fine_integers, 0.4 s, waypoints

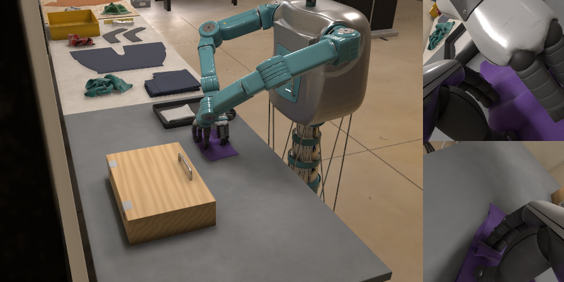R 414 27 866, 0 1 -100, 7 100 1, 31, tips 15 25 124, 21 71 125, 4 73 125. L 496 28 866, 0 -1 -100, -7 100 -1, 49, tips 15 -15 124, 21 -78 125, 4 -80 125. Base. Camera 1010 1498 1736, -31 -82 -48, -94 35 0
41375,2682,86574,1099,31351,173,3125,1546,2535,12359,2088,7067,12486,406,7254,12482,49573,2758,86557,1045,-31376,147,4868,1549,-1528,12415,2101,-7836,12550,409,-7956,12522,0,0,0

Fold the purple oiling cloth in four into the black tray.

41366,2548,86291,1084,31362,126,5129,1502,1217,12391,2087,7971,12513,406,7854,12582,49597,2783,86388,1012,-31374,125,2714,1571,-2767,12341,2101,-6836,12450,411,-7279,12498,1,-3,0
